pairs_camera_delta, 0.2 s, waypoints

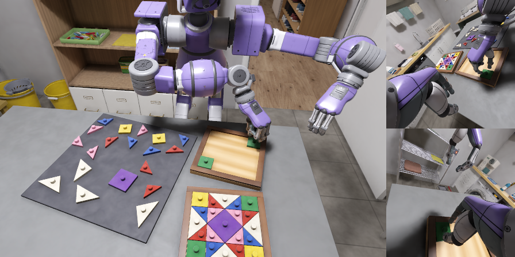R 217 26 839, 0 74 67, 65 51 -56, 15, tips 15 26 125, 15 68 125, 7 43 69, -10 40 65. L 381 -11 740, -1 74 67, 73 -45 51, 25, tips 15 -27 124, 21 -67 125, 4 -67 125, -12 -67 122. Base. Camera 638, 1 -74 -67

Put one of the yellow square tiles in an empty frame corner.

R: position x=-64 y=-15 z=+1 rotation rx=+0.1 ry=+0.1 rz=+0.1 grip=-1 thumb thumb_x=+0 thumb_y=+0 thumb_z=+0 index index_x=+0 index_y=-1 index_z=+0 middle middle_x=-1 middle_y=+0 middle_z=+3 ring ring_x=+0 ring_y=+0 ring_z=+1 | L: position x=+0 y=-1 z=+0 rotation rx=+0.4 ry=-0.3 rz=-0.5 grip=-1 thumb thumb_x=+0 thumb_y=+0 thumb_z=+0 index index_x=+0 index_y=+0 index_z=-1 middle middle_x=+0 middle_y=+1 middle_z=+0 ring ring_x=+0 ring_y=+0 ring_z=+0 | base forward=+0 left=+1 turn_left=+0.0
